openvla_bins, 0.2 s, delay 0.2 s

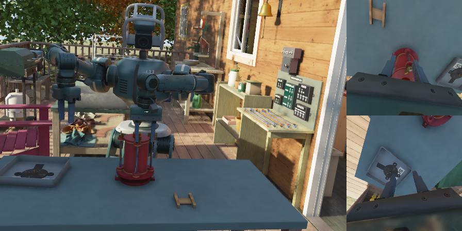R -397 9 1270, -7 97 24, 80 20 -57, 45. L -104 84 1246, -7 97 24, -99 -4 -15, 44. Base. Camera 587, 7 -97 -24

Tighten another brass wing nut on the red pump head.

128 128 128 128 128 128 104 127 126 136 128 128 128 104 128 128 128
